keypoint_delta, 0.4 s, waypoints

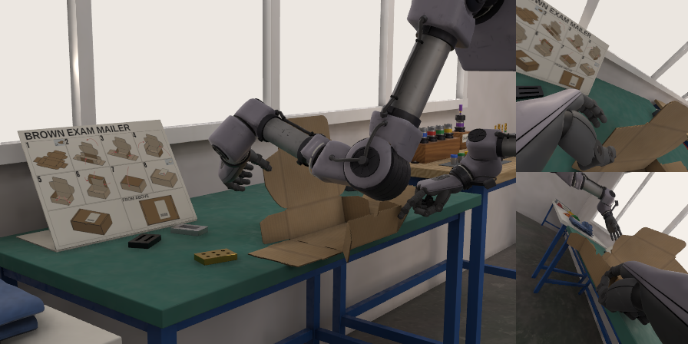R 404 392 1624, -35 93 -6, -92 -36 -15, 0, tips 33 78 94, 26 110 122, 5 40 64, -11 38 58, -27 36 55. L -2 241 1527, 65 42 63, 75 -20 -64, 41, tips 15 -20 124, 23 -75 125, 5 -76 125, -13 -75 122, -34 -76 109. Base. Camera 1221, 0 16 99, 100 0 0

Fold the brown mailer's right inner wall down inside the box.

R500500500t500501501i500500499m500500500r500500500l500500500 L528518531496502500507498494t500496500i500504500m500504500r500503500l501503500 B500500500
